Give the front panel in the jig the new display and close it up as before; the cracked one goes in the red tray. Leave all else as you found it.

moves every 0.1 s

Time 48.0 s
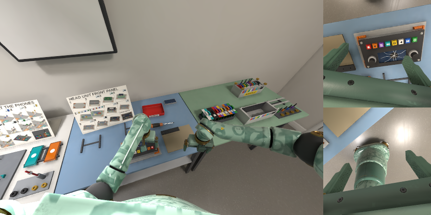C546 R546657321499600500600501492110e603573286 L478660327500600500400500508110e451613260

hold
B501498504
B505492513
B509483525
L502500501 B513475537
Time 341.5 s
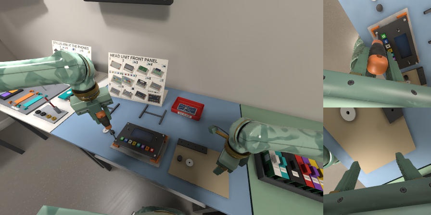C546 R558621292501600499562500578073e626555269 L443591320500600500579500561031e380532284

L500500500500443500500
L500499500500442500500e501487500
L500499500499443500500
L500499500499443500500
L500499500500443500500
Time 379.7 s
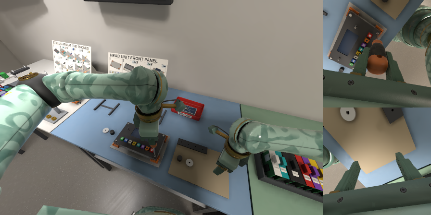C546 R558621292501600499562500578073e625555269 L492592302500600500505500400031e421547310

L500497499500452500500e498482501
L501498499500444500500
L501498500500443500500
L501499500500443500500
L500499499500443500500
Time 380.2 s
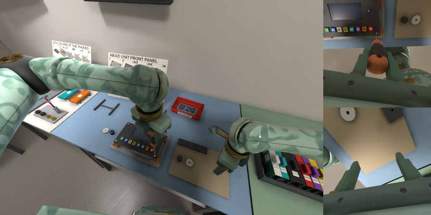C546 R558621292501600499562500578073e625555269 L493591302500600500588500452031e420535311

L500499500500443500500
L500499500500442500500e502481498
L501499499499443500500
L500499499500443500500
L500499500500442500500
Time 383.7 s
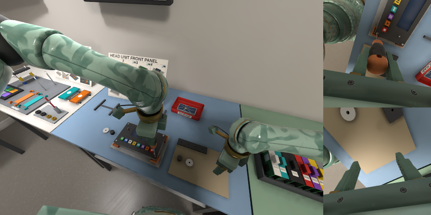C546 R558622292501600499562500578073e625555269 L492593302500600499529501596031e424516308

L499502500501559499500
L500502500501559499500
L500502500501558500500
L500502500501559499500
L499502500501559499500
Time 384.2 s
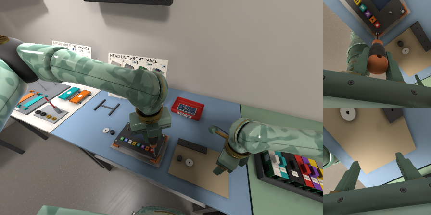C546 R558622292501600499562500578073e625555269 L492593302500600500599500516031e421527310

L499502500500559499500
L500502500500559499500
L500502500500559500500e498527502
L500502500500559499500
L499502500500559499500
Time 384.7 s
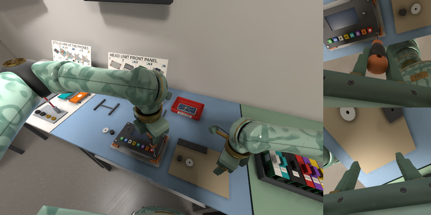C546 R558621292501600499562500578073e625555269 L492592302500600500558500418031e420539311

L499502499500559499500
L499502499500554500500
L500502499500534500500
hold
hold
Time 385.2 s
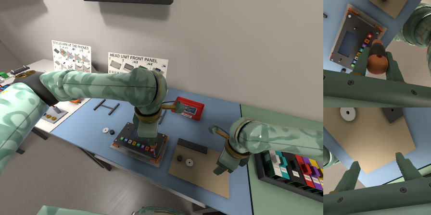C546 R558621292501600499562500578073e626555269 L492593302500600500498500400031e420546311

hold
L500497500499497500500
L501493500499489500500
L501494500500470500500
L500497499500452500500
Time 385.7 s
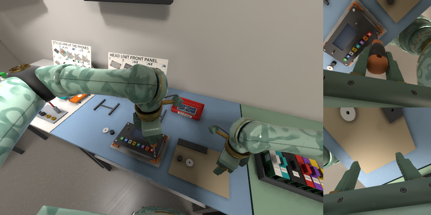C546 R558621292501600499562500578073e625555269 L492591302500600500530500405031e420542311

L500499499500445500500
L500499500500443500500e501480499
L501499500500443500500
L500499500499443500500
L500499499499442500500
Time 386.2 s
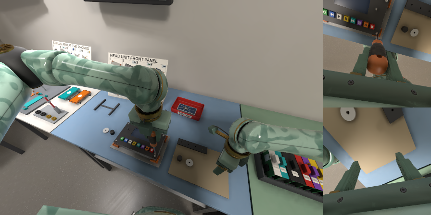C546 R558621292501600499562500578073e625555269 L492591302500600500599500483031e420531310

L500499500500442500500
L500499500500443500500
L500499500499442500500
L500499500499443500500
L500499500500443500500
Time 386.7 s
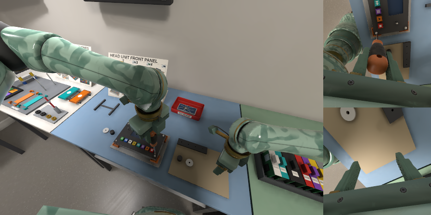C546 R558621292501600499562500578073e625555269 L492591303501600500560499580031e422519309

L500499499500443501500
L500499499499442501500
L500499500499442500500
L499499500500443500500
L499499499500443500500
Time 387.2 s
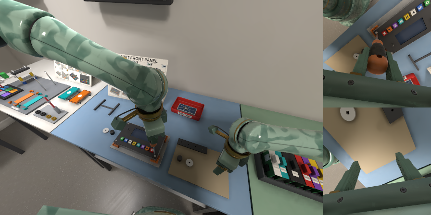C546 R558621292501600499562500578073e625555269 L492591303500600500455500589031e426507305

L500499499500443500500
L500499499499443500500
L500499500499443500500
L499499500500443500500
L499500499500446500500
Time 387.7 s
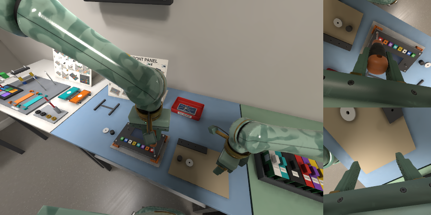C546 R558621292501600499562500578073e625555269 L492591303500600500400500502031e433494299

L500503498500466500500
L500506499500493500500
L500505500500524500500
L499503500500547500500
L499502500500557500500
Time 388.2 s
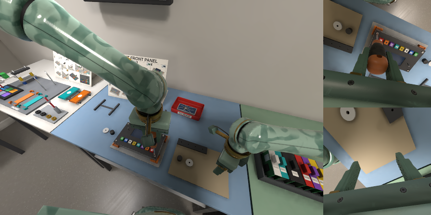C546 R558621292501600499562500578073e625555269 L492593303500600500404500528031e433496301

L499502500500559500500
L499502500500560500500
L499502500501560500500
L499502500501559500500
L500502501501559500500
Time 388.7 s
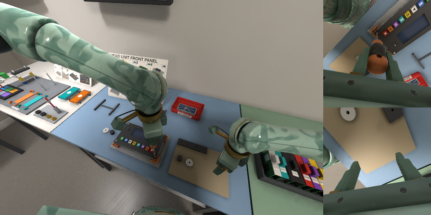C546 R558621292501600499562500578073e625555269 L492593302500600500484500599031e426509306

L500502501501560500500
L499502501501560500500
L499502500501559499500
L499502500501559499500
L500502501501559499500
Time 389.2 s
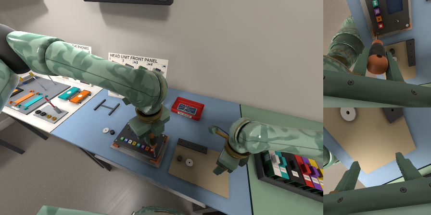C546 R558621292501600499562500578073e626555269 L492593302500600500582500557031e422521309

L500502501501559499500
L500502500501560499500
L499502500501559499500
L499502500500559499500
L500502500500560499500
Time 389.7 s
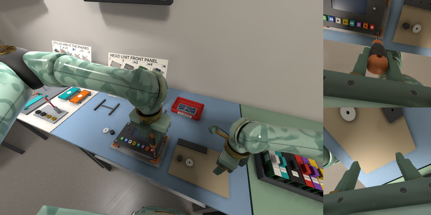C546 R558621292501600499562500578073e625555269 L492593302500600500588500452031e420532311

L500502500500560499500
L499502500500560499500
L499502499500559499500
L499502499500555500500
L500502500500534500500
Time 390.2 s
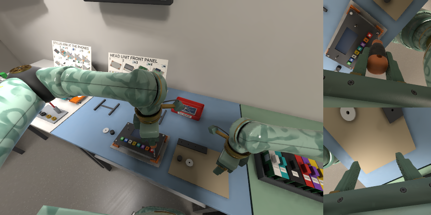C546 R558621292501600499562500578073e625555269 L492593302500600500502500400031e420543311

L499502500499513500500
hold
hold
L500497499500496501500
L501494500500489501500
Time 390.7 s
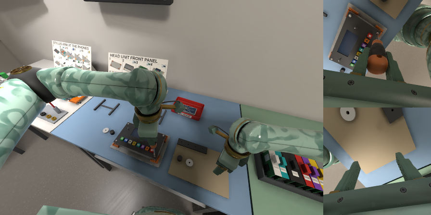C546 R558621292501600499562500578073e625555269 L492592302500600500502500400031e420543311

L501494500499471500500e501488501
L501497500500452500500e498485501
L500499500500444500500
L500499499500443500500
L500499499500442500500
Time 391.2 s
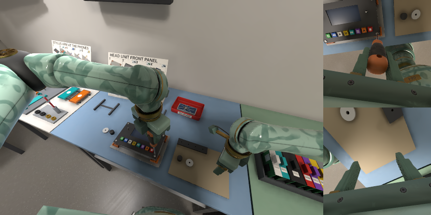C546 R558621292501600499562500578073e626555269 L492591302500600500582500442031e420534311

L500499500500442500500
L500499500500442500500
L500499500500443500500
L500499500499443500500
L500499500499442500500
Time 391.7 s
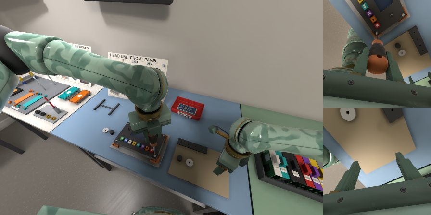C546 R558621292501600499562500578073e625555269 L492591302500600500588500547031e421521309

L500499500500443500500
L500499499500443500500
L500499499500443500500
L500499500499443500500
L500499500499442500500
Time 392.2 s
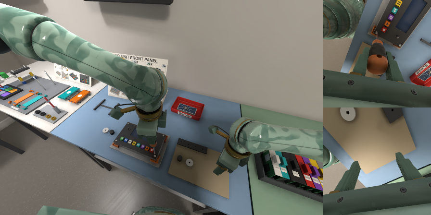C546 R558621292501600499562500578073e625555269 L492591303500600500498500600031e425509306

L500499500499442500500
L500499499500443500500
L500499499500443501500
L499499499499443500500
L499499500499443500500
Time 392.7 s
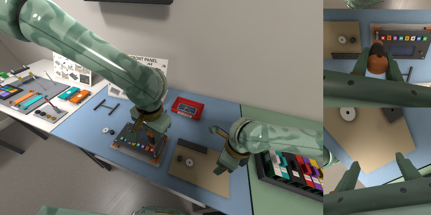C546 R558621292501600499562500578073e625555269 L492591302500600500410500544031e431497301

L499499499500442500500
L500500499500446500500
L500503499500468500500
L500505500500493500500
L500505500500523500500
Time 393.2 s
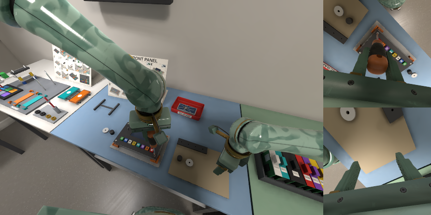C546 R558621292501600499562500578073e625555269 L492593302500600500401500489031e438490296

L499503500500548500500
L499502500500557500500
L499502500500559500500e486522513
L499502500501560500500
L499502500501560500500
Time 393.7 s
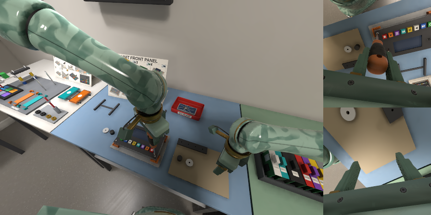C546 R558621292501600499562500578073e625555269 L492593302500600500443500582031e429501303

L499502501501559500500
L499502501501559500500
L500502501501559500500
L500502500501559500500
L499502500501559499500
